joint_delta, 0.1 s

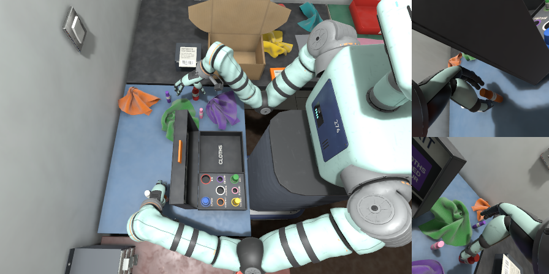R joints 28 -6 11 124 44 -136 43, 469 -222 152, 0 0 -100, 100 0 0, 81, tips 13 -10 103, 18 89 104, 3 90 105. L joints 53 27 -23 61 107 -102 -38, 562 151 69, 0 0 -100, 0 100 0, 36, tips 13 -15 104, 17 -63 105, 3 -63 105. Torso joints 267. Base. Camera 429 262 870, -2 -39 -92, -100 1 2

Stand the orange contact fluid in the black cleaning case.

L498495500491492507489501t500500500i500500500m500500500
